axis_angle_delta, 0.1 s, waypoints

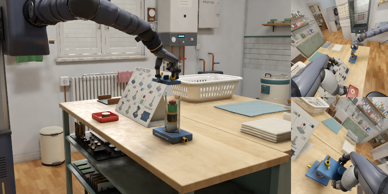R 486 -473 268, 0 0 -100, 99 -12 0, 53, tips 15 12 125, 24 80 125, 6 80 125, -10 42 56, -22 42 51. L 425 -6 592, -26 -23 -94, -67 75 0, 47, tips 15 -4 125, 15 -89 126, 6 -43 74, -10 -40 66, -21 -39 59. Camera -325 -1482 436, 56 81 -19, 82 -57 0

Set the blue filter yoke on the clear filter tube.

right position: 3.6 0.4 -2.6; rotation: 0.07 -0.21 0.97 1.4; gripper: 3.9; thumb: 0.2 2.7 -0.5; index: -0.1 -1.4 -0.2; middle: 0.0 -1.4 -0.3; ring: 0.1 0.0 0.0; little: 0.0 0.0 0.0
left position: -0.1 -0.1 0.0; rotation: 0.10 -0.10 0.99 0.1; gripper: 4.7; thumb: 0.0 0.1 0.0; index: 0.0 0.1 0.0; middle: 0.0 0.0 0.0; ring: 0.0 -0.1 0.0; little: 0.0 -0.1 0.0
